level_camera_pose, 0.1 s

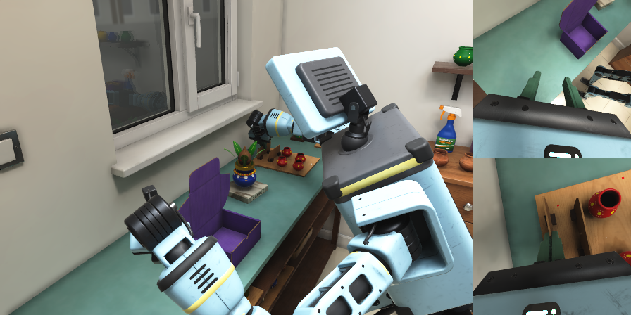R 144 690 1715, 26 85 46, 87 1 -50, 2. L -153 489 620, -7 76 64, 99 0 10, 44. Base. Camera 752, 0 40 92, 100 0 0
R536673679526585546587501450002 L462622405493576564599500510044 B500500500

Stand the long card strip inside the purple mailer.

R536668679526585546587501450000
